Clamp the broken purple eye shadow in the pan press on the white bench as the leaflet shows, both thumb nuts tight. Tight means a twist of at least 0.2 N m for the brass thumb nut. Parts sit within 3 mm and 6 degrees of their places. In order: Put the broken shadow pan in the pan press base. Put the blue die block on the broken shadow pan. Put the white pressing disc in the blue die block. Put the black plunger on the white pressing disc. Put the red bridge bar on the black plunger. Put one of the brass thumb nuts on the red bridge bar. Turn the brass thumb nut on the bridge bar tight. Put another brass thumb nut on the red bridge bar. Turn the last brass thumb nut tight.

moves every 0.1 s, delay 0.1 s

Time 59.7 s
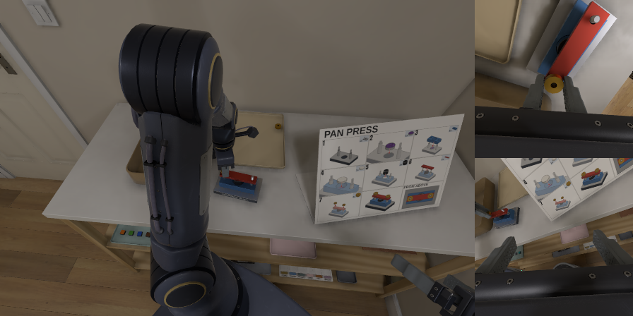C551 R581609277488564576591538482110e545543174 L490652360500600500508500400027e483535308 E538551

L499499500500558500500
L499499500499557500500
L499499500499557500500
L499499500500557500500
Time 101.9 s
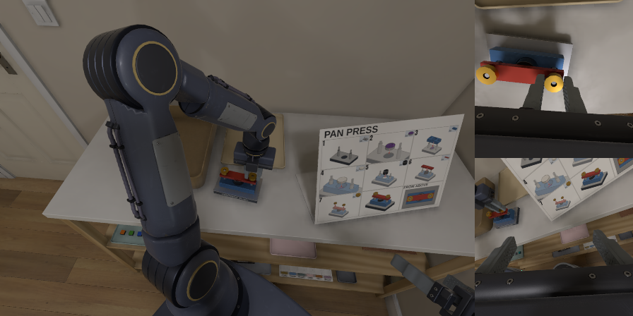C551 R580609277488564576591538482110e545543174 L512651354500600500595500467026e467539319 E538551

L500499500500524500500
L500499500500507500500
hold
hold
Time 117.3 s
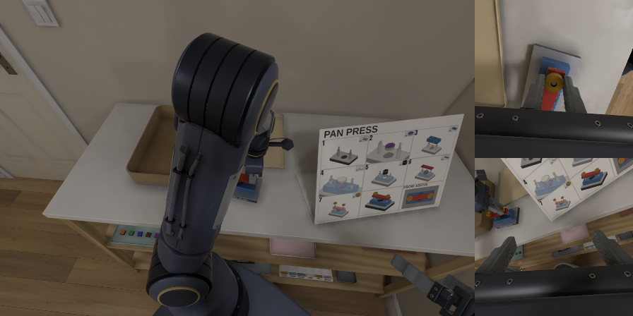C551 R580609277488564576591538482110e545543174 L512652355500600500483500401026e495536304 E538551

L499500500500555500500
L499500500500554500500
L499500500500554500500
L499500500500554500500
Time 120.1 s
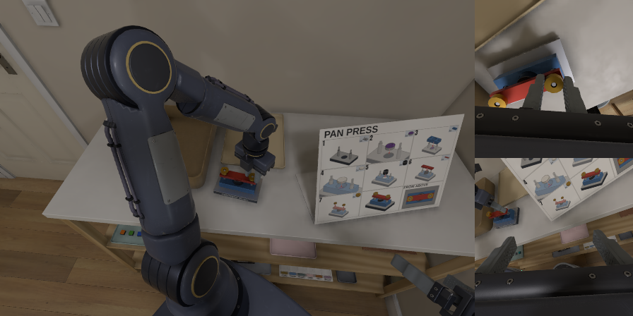C551 R580609277488564576591538482110e545543174 L512652354500600500574500432027e465541320 E538551

L498500499500500501510
L498500499500500501508
hold
hold
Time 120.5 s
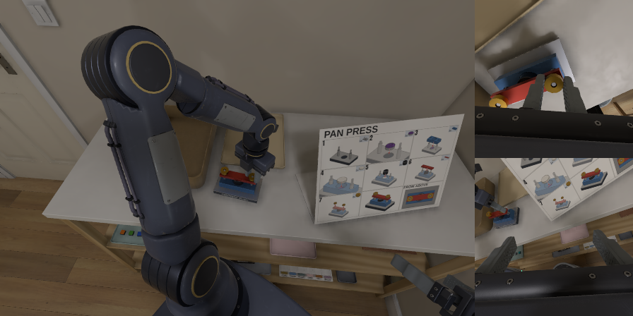C551 R580609277488564576591538482110e545543174 L512652354500600500573500432026e465541321 E538551

hold
hold
hold
hold
L501499499500497500500
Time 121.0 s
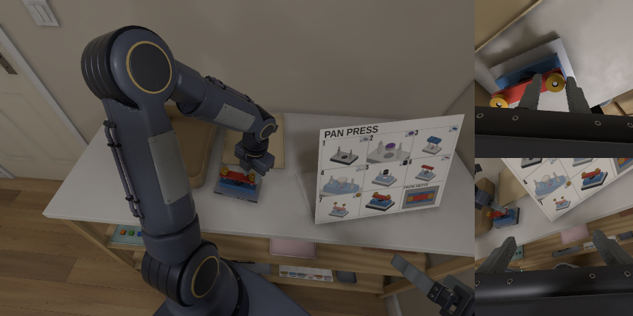C551 R581609277488564576591538482110e545543174 L511652354500600500573500432034e465541320 E538551

L500499500500483500500
L500500500500467500500
L500500499500459500500
L500500499500461500500
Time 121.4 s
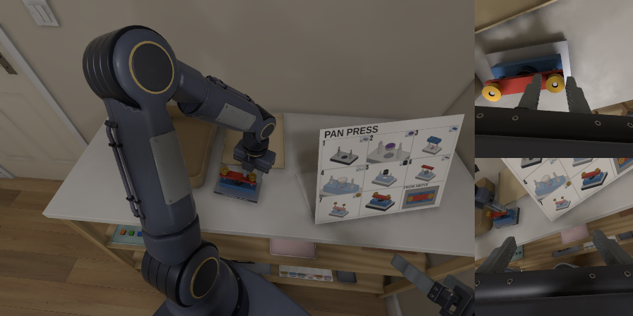C551 R581609277488564576591538482110e545543174 L512652355500600500590500457034e466540320 E538551

L500499499500475500500
L500499499500490500500
hold
hold
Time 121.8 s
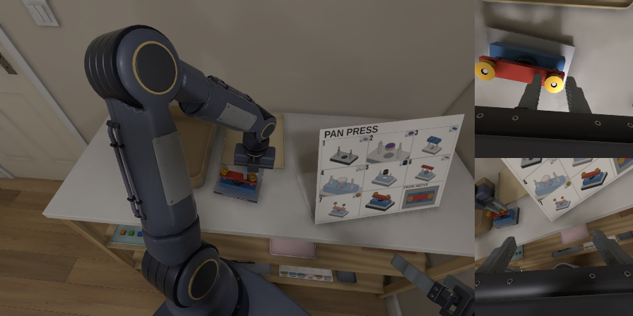C551 R581609277488564576591538482110e545543174 L512652354500600500599500486034e467540320 E538551

L499500500500500500481
hold
hold
hold
L499499499500502500500
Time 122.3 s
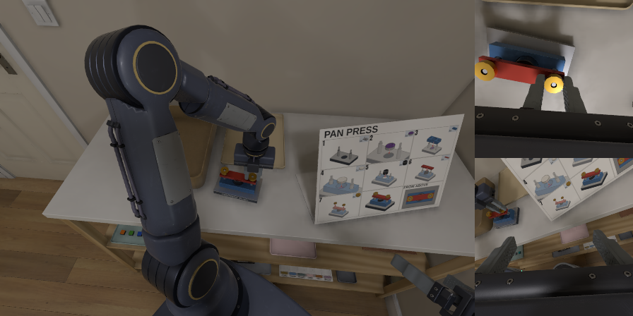C551 R581609277488564576591538482110e545543174 L512652355500600500599500486026e467540320 E538551

L499499499500513500500
L499499499500524500500
L499499499500530500500
L499499499500530500500
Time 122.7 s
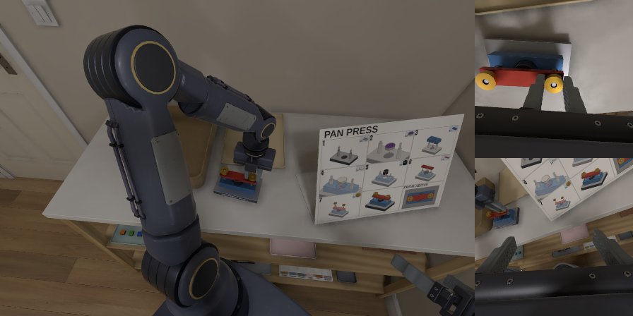C551 R580609277488564576591538482110e545543174 L512652354500600500594500466027e466540320 E538551

L499499500500520500500
hold
hold
hold
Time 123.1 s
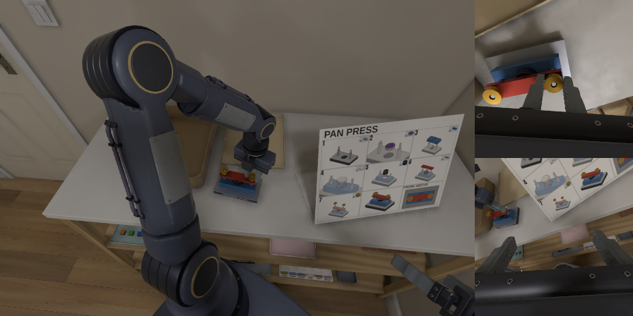C551 R580609277488564576591538482110e545543174 L512652354500600499584500445026e465541321 E538551

L499500500501501500510
L499500500501501500509
hold
hold
L500496499
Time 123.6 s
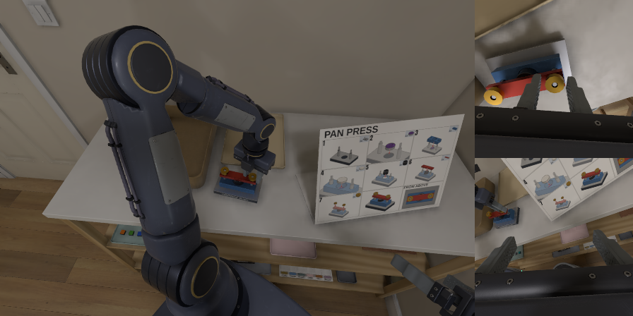C551 R581609277488564576591538482110e545543174 L512652355500600500583500444035e465541320 E538551

L500491499
L500483500501495499500
L500475500503488498500
L500469500505483497525
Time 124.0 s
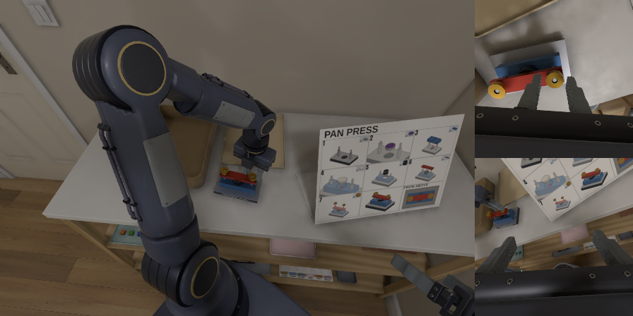C551 R581609277488564576591538482110e545543174 L512648355501600501586500448035e464539318 E538551

L500467500505482496500
L501467501505481496500
L501468501505481496500
L501470501504482496500
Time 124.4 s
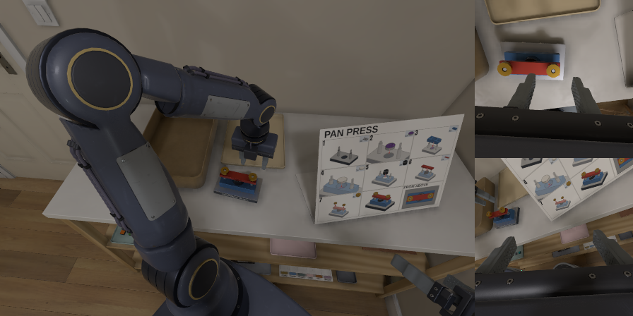C551 R581609277488564576591538482110e545543174 L512634355505599509596498473059e458536308 E538551

L500474501504484495500
L500481501503488496500
L500490500501494498500
L500497500500498500500
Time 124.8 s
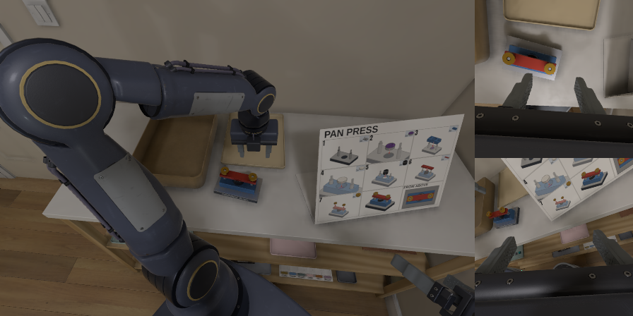C551 R581609277488564576591538482110e545543174 L512625356508598516599493493060e453535301 E538551

L500500500
hold
hold
hold
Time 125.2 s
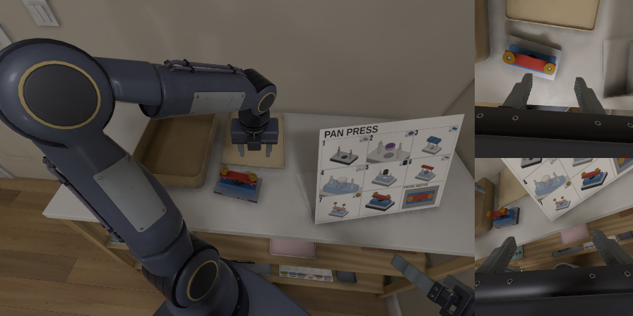C551 R581609277488564576591538482110e545543174 L512625356508598516600493493060e453535301 E538551

hold
hold
hold
hold
